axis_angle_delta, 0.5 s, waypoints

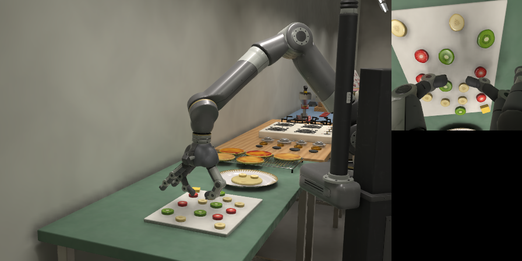R 109 545 57, 2 1 -100, 77 64 3, 37, tips 0 -31 158, 30 124 157, 0 29 161, -30 123 159. Base. Camera -1219 970 510, 94 -29 -17, -29 -96 1

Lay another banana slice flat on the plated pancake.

position: -6.7 7.6 -0.9; rotation: -0.01 0.07 1.00 8.0; gripper: 3.7; thumb: 0.0 0.0 0.0; index: 0.0 0.0 0.1; middle: 0.0 0.0 0.0; ring: 0.0 0.3 -0.3
base: 0.0 0.0 0.0
